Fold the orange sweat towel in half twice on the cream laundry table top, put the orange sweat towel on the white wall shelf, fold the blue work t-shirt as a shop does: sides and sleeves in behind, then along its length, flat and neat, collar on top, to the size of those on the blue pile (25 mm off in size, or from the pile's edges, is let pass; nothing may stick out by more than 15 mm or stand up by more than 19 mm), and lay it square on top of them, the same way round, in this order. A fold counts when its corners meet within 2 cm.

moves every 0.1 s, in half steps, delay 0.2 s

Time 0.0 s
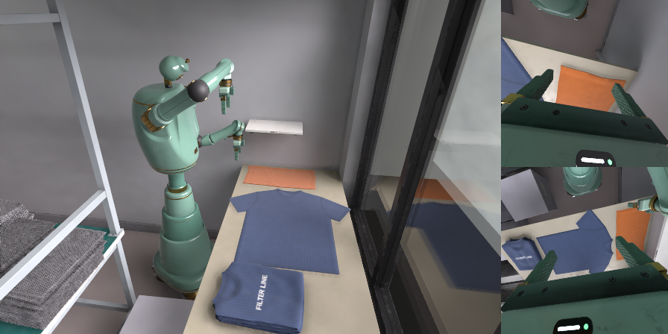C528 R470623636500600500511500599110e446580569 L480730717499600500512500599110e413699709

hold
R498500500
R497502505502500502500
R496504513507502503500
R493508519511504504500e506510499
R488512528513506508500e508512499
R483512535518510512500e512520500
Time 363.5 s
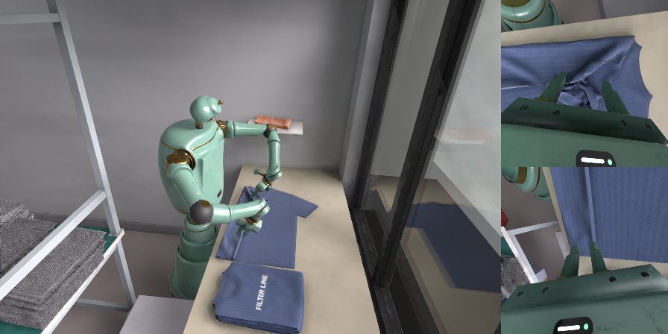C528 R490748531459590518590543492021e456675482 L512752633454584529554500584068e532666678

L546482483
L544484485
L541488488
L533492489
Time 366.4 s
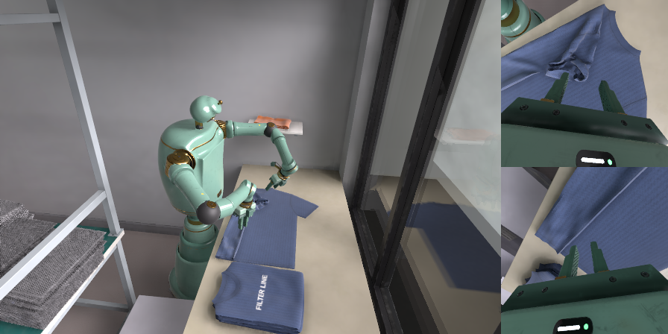C528 R493745545493600494563509577024e462680487 L533742632456585530577518561054e532665676

R506498525500466488500 L507496505494512501500
R506498527502466486500 L507498505494512503497
R506498529502466486500 L505496503494512503500
R506500527500466488500 L505496503494512503500
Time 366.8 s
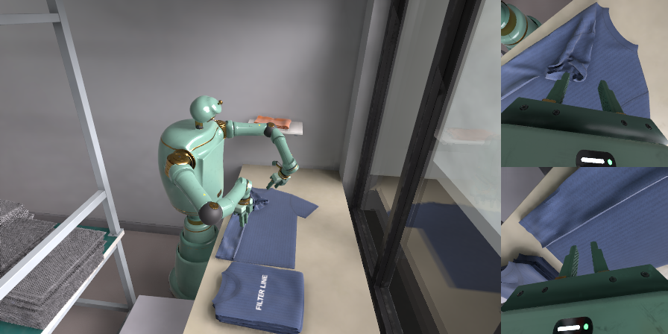C528 R495745551504600494542504591024e464683489 L535742633457585531582521554051e532665677

R506500527500466488500 L507498505494510503500
R504500530502466488500 L505498505494510503496
R505498532504464487500 L505498505495512505500
R505498534504464489500 L505498505495512505500
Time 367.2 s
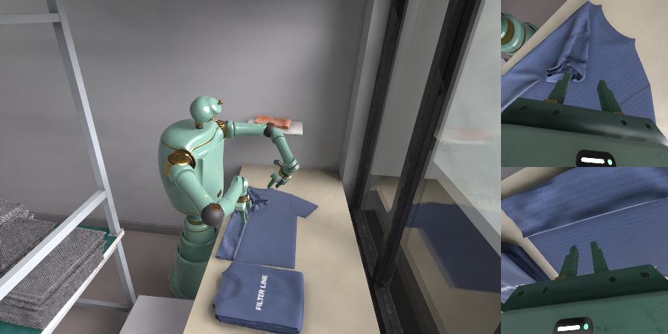C528 R496745557515599497517500599024e465686491 L536741634458585531585526546047e532666678

R507500533505466491500 L505498505495512505500
R507502535505466491500 L505498505495512505497
R507502537507464491500 L505498505495510505500
R507502537507464491500 L507498505495510505500
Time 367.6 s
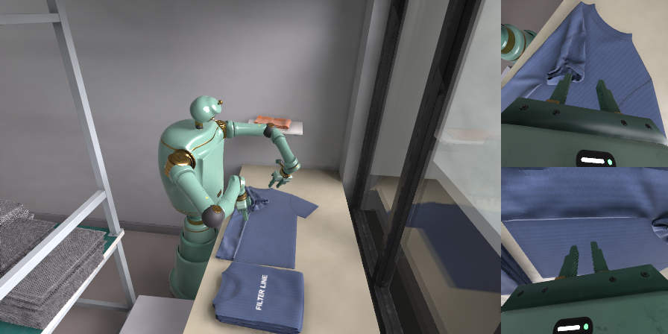C528 R498745564522597505490497599024e465689492 L537741635457585531588531537044e531667678

R508504539505464491500 L507498505495512507500
R508504541505464491500 L507498505495512507497
R508504543507466493500 L507498505495512505500
R508504543507466493500 L505498505495512505500
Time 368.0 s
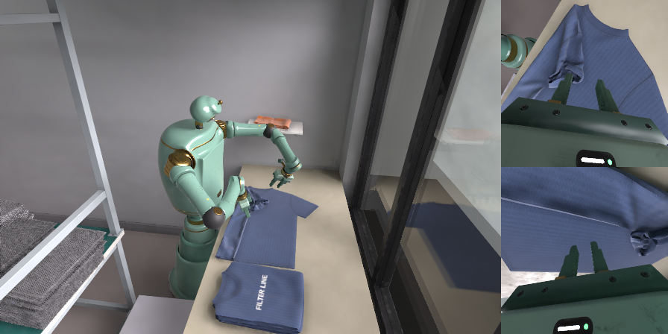C528 R500746573525595516463495593024e466693495 L539741636456584531589536528041e531667679

R508504543505464491500 L505500505495512505500
R508504543504464489500 L507500505495512505497
R507506546507466491500 L507498505495512505500
R507506546507466491500 L507498505495512505500
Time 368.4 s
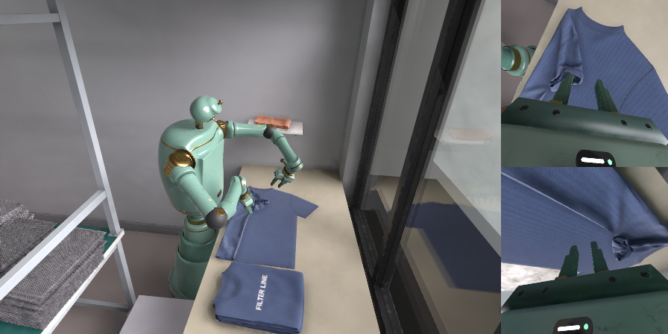C528 R502747582525593526440494579024e468696499 L540741637456584532590541518038e531669679

R509506547507464491500 L507498505495510505500
R509506547505464491500 L507498505495510507497
R509506549505466491500 L507498505495512507500
R509508547505466493500 L507500505495512505500
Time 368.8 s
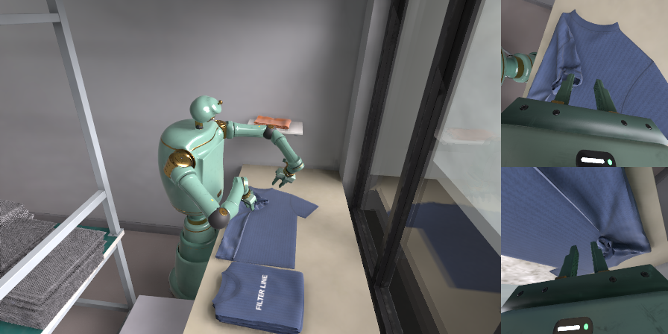C528 R504749593523590537420495560024e471698504 L542740638455583532589545509035e531669679

R506508544505468493500 L505500505495510505500
R505506538505472493503 L505498505495508505500
R504502530505480493500 L503498504496506503500
R503502520503486495500 L502500502498506500497
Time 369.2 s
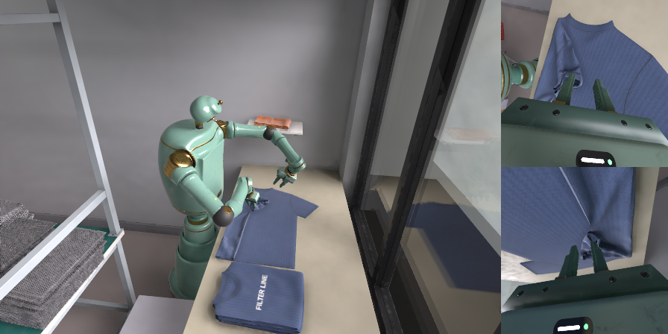C528 R505751603517588545408498539025e474700509 L543740639454582533587549500036e531670678

R501500510
hold
R500498500500500500500
L498498500
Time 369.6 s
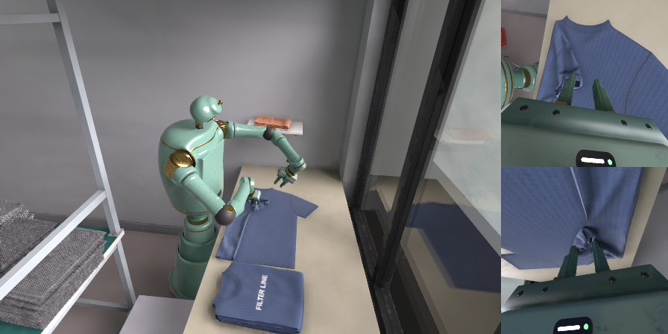C528 R506751606515587548405500530027e475701511 L544740639454583533587550496033e531671678

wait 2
R500502502
R501506508
R502512512
R504514516500500500497
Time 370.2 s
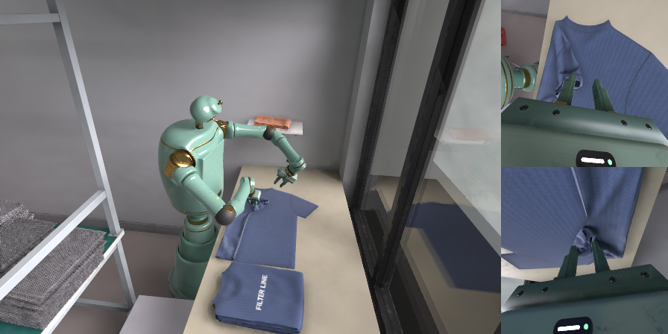C528 R507752607515587548405500530027e475701512 L544740639454583533587550496033e531670679

R507518517500500500497
R507522519
R505522520
R505522518
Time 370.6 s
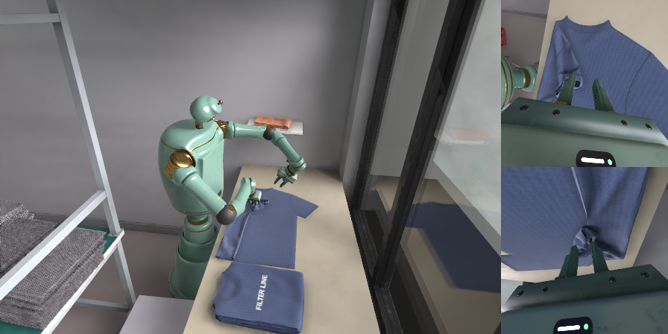C528 R508755610515587548405500530024e476703516 L544740639454583533587550496033e531670679

R505524518
R502526516
R502522514
R501520510
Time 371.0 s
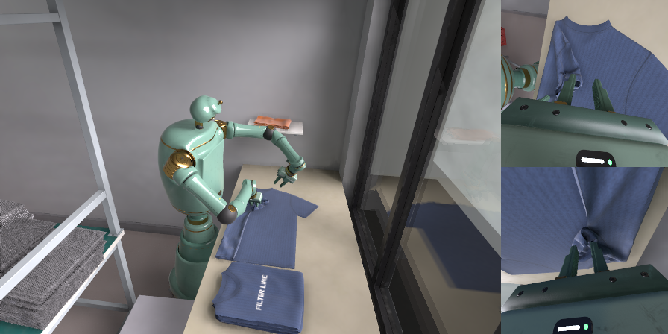C528 R509762614515587548405500530024e476707520 L544740639454583533587550496033e531670679

R501516508
R501510506
hold
hold
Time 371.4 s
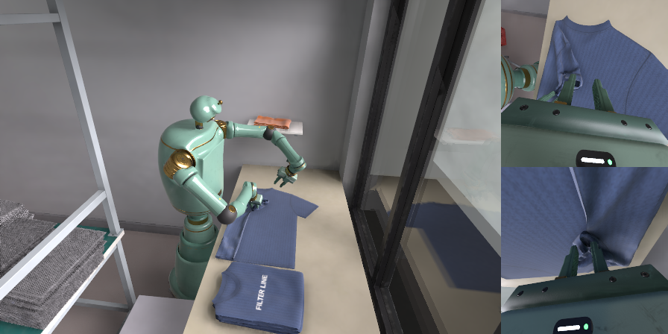C528 R509765616515587548405500530024e476708523 L544740639454583533587550496033e531670679

hold
R500500500500500500490
R500500500500500500490
R498500500500500500493
R498498500500500500493
